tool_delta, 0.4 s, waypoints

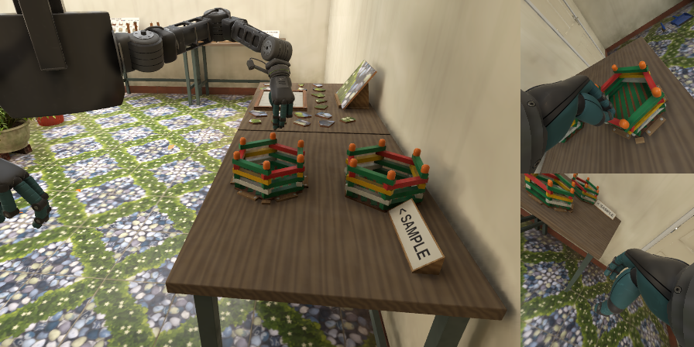R -419 327 450, 0 100 0, 100 0 -10, 61, tips 15 9 125, 23 84 125, 7 84 125, -10 40 66. L 50 334 918, 0 100 0, -16 0 99, 0, tips 16 -45 123, 24 -51 126, 6 -48 124, -10 -43 58. Base. Camera 1280, 0 48 88, 100 1 0

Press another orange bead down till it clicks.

R500501500t500500500i500500500m500500500r500500500 L515514504500500500500t499500500i500503499m499498501r500499499 B500500500
